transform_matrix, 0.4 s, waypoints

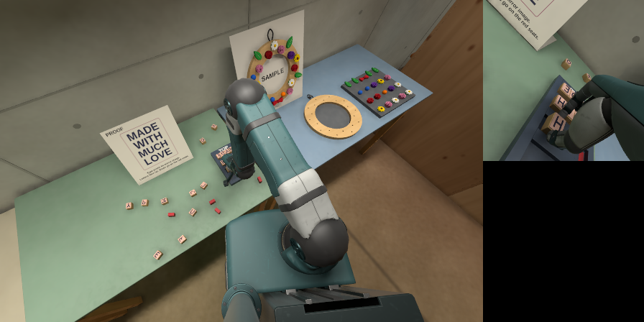R 471 190 46, 11 0 -99, 89 45 9, 12, tips 15 28 124, 15 65 125, 7 45 62. Base. Camera 6 168 945, 48 -4 -87, -8 -100 0
matrix: -0.446 0.889 0.106 0.471 0.894 0.449 -0.005 0.190 -0.051 0.092 -0.994 0.046; gripper: 0.012; thumb: 0.015 0.028 0.124; index: 0.015 0.065 0.125; middle: 0.007 0.045 0.062
base: 0.000 0.000 0.000

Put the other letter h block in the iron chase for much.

matrix: -0.451 0.892 0.014 0.471 0.892 0.451 -0.042 0.195 -0.043 -0.006 -0.999 0.038; gripper: 0.000; thumb: 0.016 0.041 0.120; index: 0.017 0.052 0.122
